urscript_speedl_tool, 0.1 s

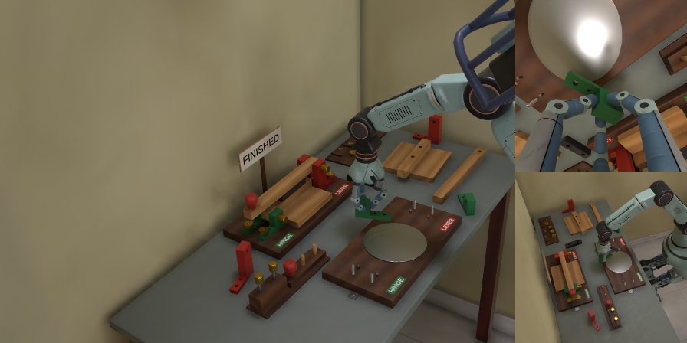R 209 1041 1474, 0 100 1, -95 0 31, 19, tips 0 -15 146, 16 9 146, -17 9 146. Base. Camera 1150, -5 52 85, 100 9 0

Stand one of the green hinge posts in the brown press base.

speedl(in_tool([0.092, -0.029, -0.015, 0.00, -0.01, 1.49]), a=5)
rq_move(248)
set_thumb([0.000, 0.000, 0.000])
set_index([0.000, 0.000, 0.000])
set_middle([0.000, 0.000, 0.000])
set_base([0.000, 0.000, 0.00])
